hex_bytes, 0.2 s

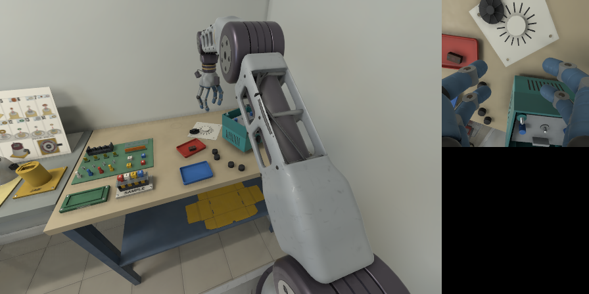R -49 327 738, 0 100 0, 65 0 76, 64, tips 18 -40 146, 18 40 147, -18 40 147, -18 -40 147. Base. Head -19 39. Camera 503, 0 63 78, 100 0 0

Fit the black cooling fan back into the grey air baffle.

9E67009C78007FB41D808800800800800800800800800800800800800800800800800800
